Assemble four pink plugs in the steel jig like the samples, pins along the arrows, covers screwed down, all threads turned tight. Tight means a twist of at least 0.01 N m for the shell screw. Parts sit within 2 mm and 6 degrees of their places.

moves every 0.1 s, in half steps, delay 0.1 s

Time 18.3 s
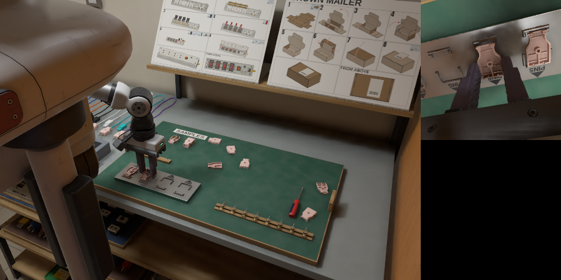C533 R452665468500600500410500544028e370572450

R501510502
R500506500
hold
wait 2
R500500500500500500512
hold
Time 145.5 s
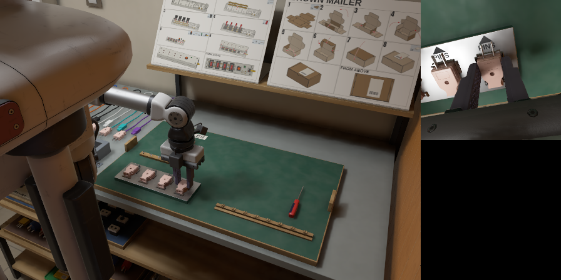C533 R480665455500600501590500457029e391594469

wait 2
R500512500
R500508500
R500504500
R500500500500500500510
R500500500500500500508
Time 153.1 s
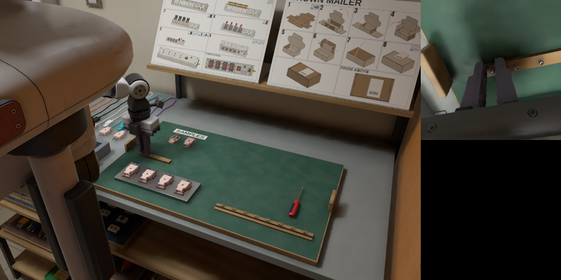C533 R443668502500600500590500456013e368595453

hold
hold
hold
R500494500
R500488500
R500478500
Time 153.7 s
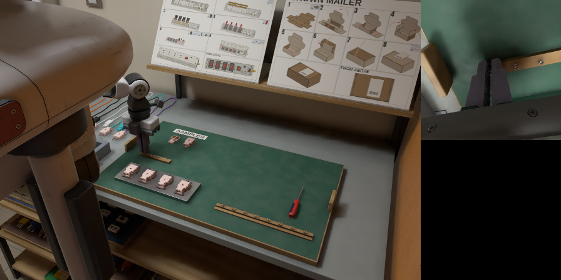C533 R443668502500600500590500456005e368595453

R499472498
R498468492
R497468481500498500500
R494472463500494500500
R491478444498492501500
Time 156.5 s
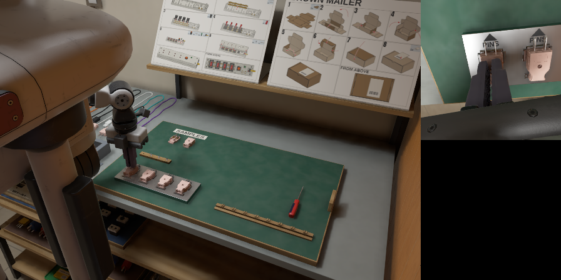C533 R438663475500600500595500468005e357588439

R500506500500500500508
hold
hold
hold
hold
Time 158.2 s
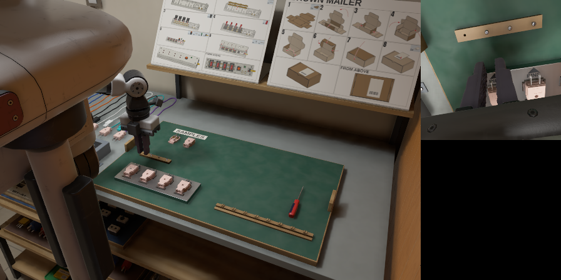C533 R447661491500600500592500461013e365588450

R521512545500508500500
R515510528
R506508512502502499500
hold
hold
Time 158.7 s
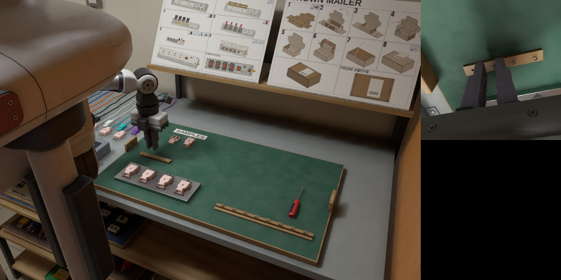C533 R451663500501600500590499456013e372590457

hold
R499508498
R497516495
R497522495
R498520496
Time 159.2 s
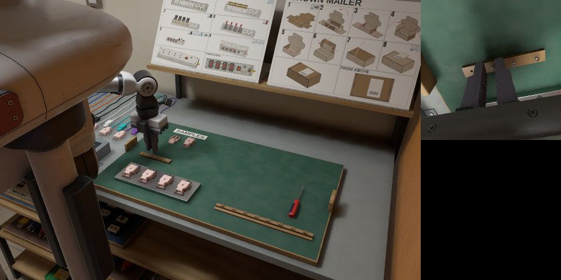C533 R450665499500600500590500456013e372591456

R499514498
R499510498
hold
hold
hold
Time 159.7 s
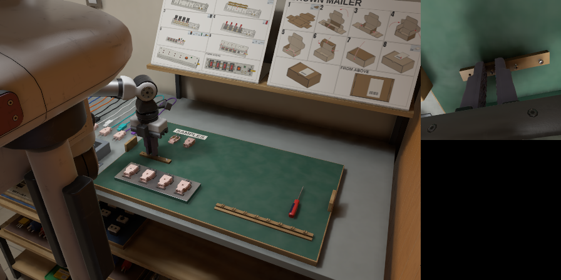C533 R450668499501600500590500456013e372593456

R500500500500500500487
hold
hold
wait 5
R500494500
R500488500
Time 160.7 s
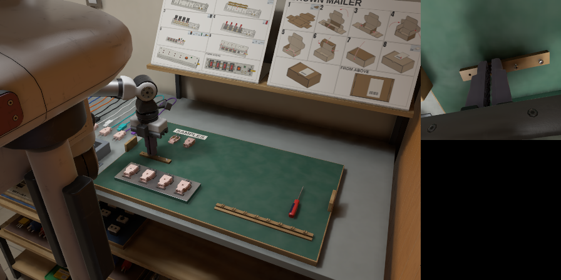C533 R450668499501600500590500456005e372593456

R500478500
R499472498
R500468491
R501468479
R503472458
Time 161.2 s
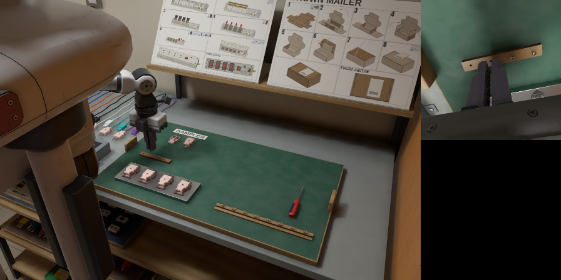C533 R450662498501600500590500456005e371590456

R505476436
R505486414
R504496403e480498479
R504502408498500501500
R504502421
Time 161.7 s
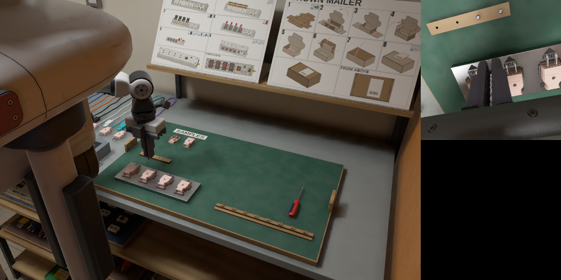C533 R451658479501600501590500456005e367586451

R503504444
R502504465
hold
R502502495
hold
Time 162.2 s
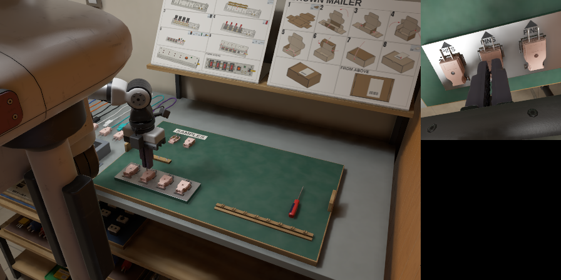C533 R452659469500600500590500456005e365586449

R500500500
hold
R500502500
R499506498
R501512497
R499514498
R499514498
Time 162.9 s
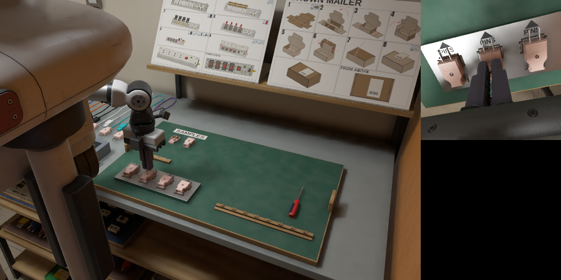C533 R452660468500600500590500456005e365587449

R500514500
R500510500
hold
hold
hold
R500504500
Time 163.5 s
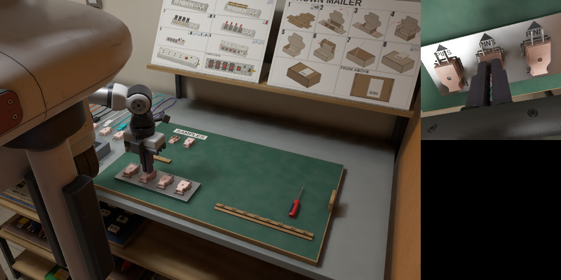C533 R452663468500600500590500456005e365588449

R500508500500500500510
R502506499500500500508
hold
hold
hold
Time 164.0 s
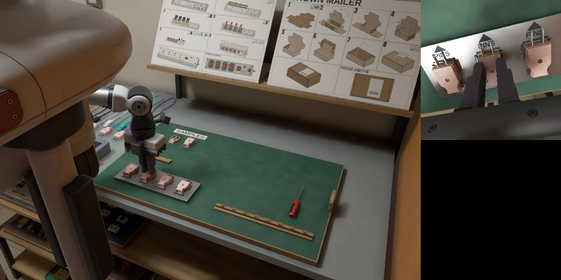C533 R452664468500600500590500456015e365589450

hold
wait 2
R498490501
R499482503
R502484508
R506492520
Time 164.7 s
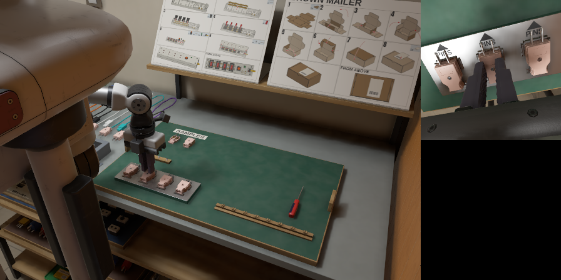C533 R452662468500600500590500456013e365587449

R510496540
R511496560
R515500580
R518502592
R518506587
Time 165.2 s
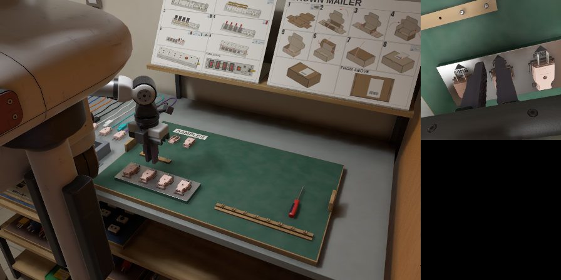C533 R454660480500600500590500456013e369587453

R515510573
R509512552
R506512533
R503508514
hold
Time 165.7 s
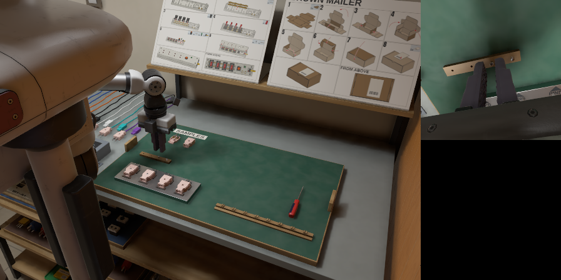C533 R457663496500600499590500456013e376590459

hold
hold
R499508498
R497516495
R497522495
R498520496
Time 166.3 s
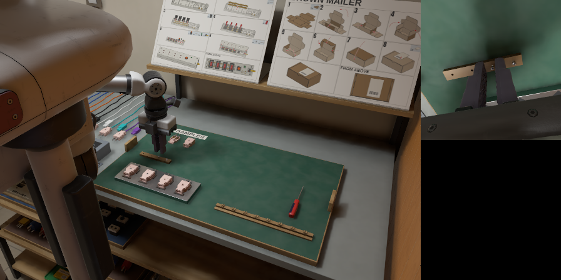C533 R457665496500600500590500456013e376591460

R499516498
R499510498
R500504500
hold
R500500500500500500487
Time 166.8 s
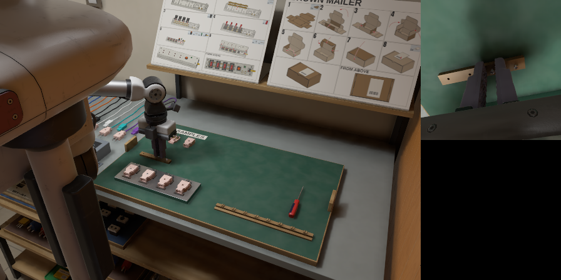C533 R457668496500600500590500456013e376592460

R500500500
hold
hold
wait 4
R500494500
R500488500
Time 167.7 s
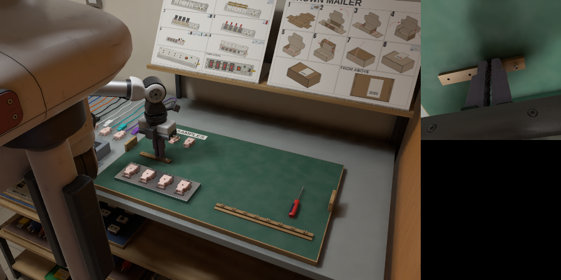C533 R457668496500600500590500456005e376592460

R500478500
R499472498
R503468489500502500500
R508468476500504500500
R514472452500510500500e492490493
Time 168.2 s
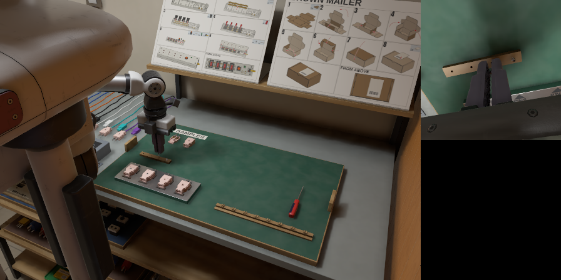C533 R457663495500600500590500456005e375589459

R518476430500514500500
R524486404500520500500
R527494391500522500500
R527502396498522501500
R522504412498518501500
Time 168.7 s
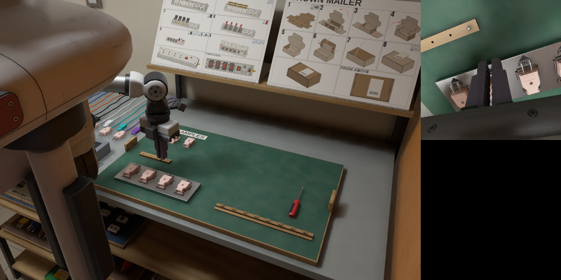C533 R462658476500600501583500444005e374586458

R515504438498512501500
R509504461499508498500
R504504482
R502502495
hold
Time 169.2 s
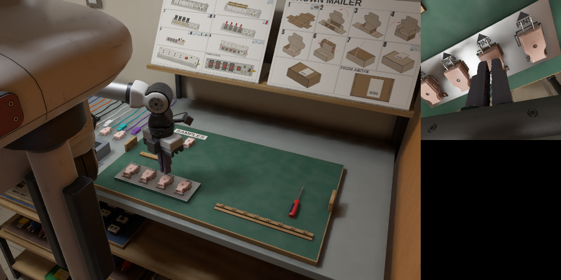C533 R466659462501600500577500436005e376586459

hold
R500500500
R500502500
R499508498
R501512497
R501514497
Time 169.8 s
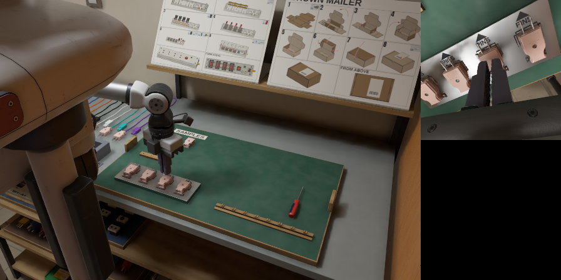C533 R466659462501600500577500436005e376587459

R499514498
R500514500
R500510500
hold
hold
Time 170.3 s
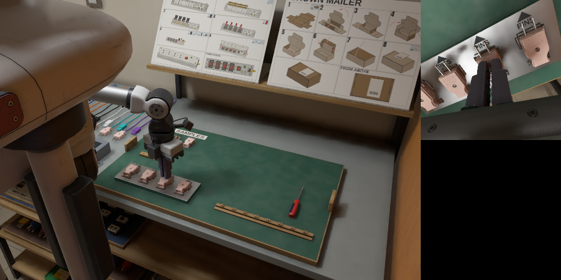C533 R466663462501600500577500436005e377588460

hold
R500504500
R500506500500500500510
R500506500500500500508
hold
hold
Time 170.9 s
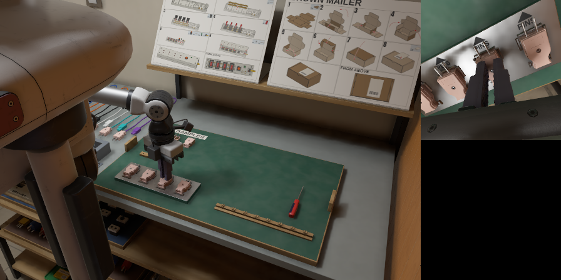C533 R466664461501600500577500436015e377589460

hold
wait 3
R500490500
R501482502
R498482510500498500500
R499490523500496500500
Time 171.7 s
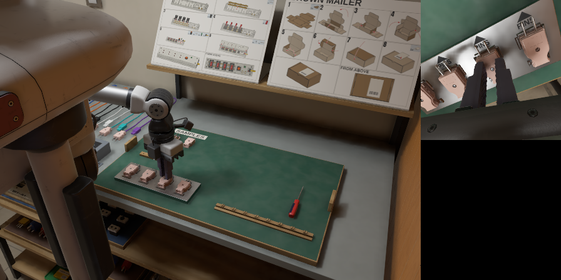C533 R466662462501600500577500436013e377588460

R499494546500490500500
R498496566500486500500
R497500590500480500500
R495504604500478500500
R495508599500478500500
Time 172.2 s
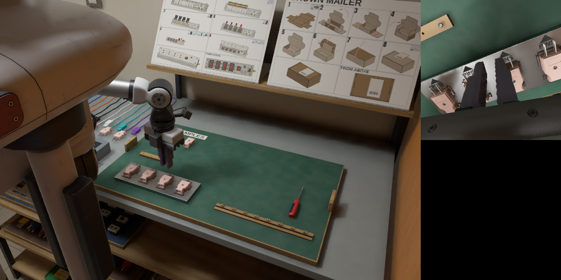C533 R466660474501600500583500444013e377587460

R496510583500482500500
R498512557501488502500
R499512537503492501500e508514507
R499508516
hold
